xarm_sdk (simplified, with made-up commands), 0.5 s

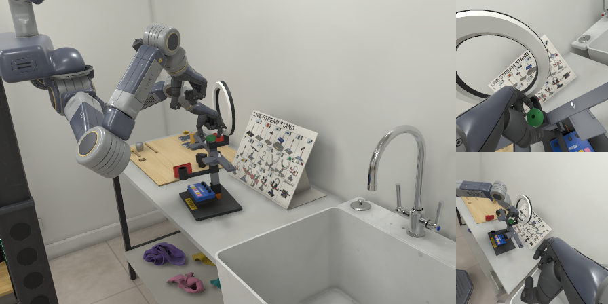R 347 -332 492, -7 16 -98, 91 42 0, 23, tips 16 20 107, 17 74 107, 6 43 74, -10 40 66, -22 39 59. L 580 -16 269, 0 -1 -100, -100 8 0, 29, tips 16 -17 124, 15 -77 126, 7 -43 74, -10 -41 64, -21 -39 59. Base. Camera -167 -1476 828, 45 82 -36, 86 -51 -8
right.set_servo_cartesian([347.1, -332.4, 492.1, 180.0, -10.0, 115.1])
right.set_gripper_position(204)
right.move_thumb(16.3, 20.3, 106.5)
right.move_index(16.6, 73.6, 107.4)
right.move_middle(6.1, 43.2, 73.8)
right.move_ring(-10.1, 40.2, 66.1)
right.move_little(-21.7, 38.8, 59.2)
left.set_servo_cartesian([579.7, -16.2, 269.0, -180.0, -0.7, -94.6])
left.set_gripper_position(254)
left.move_thumb(15.6, -16.5, 124.4)
left.move_index(15.2, -77.2, 125.6)
left.move_middle(6.5, -43.2, 73.5)
left.move_ring(-9.7, -40.6, 63.8)
left.move_little(-21.4, -39.4, 58.9)
base.move(0.0, 0.0, 0.0)

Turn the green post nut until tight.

right.set_servo_cartesian([347.0, -332.4, 492.1, 180.0, -9.9, 115.1])
right.set_gripper_position(202)
right.move_thumb(16.5, 20.7, 106.6)
right.move_index(16.6, 73.7, 107.4)
right.move_middle(6.1, 43.6, 73.5)
right.move_ring(-10.1, 40.2, 65.8)
right.move_little(-21.5, 38.9, 58.7)
left.set_servo_cartesian([580.2, -16.5, 269.5, -179.9, -0.1, -36.1])
left.set_gripper_position(184)
left.move_thumb(15.6, -21.5, 124.4)
left.move_index(15.2, -70.8, 125.6)
left.move_middle(6.5, -43.2, 73.7)
left.move_ring(-9.7, -40.6, 65.8)
left.move_little(-21.2, -39.6, 59.1)
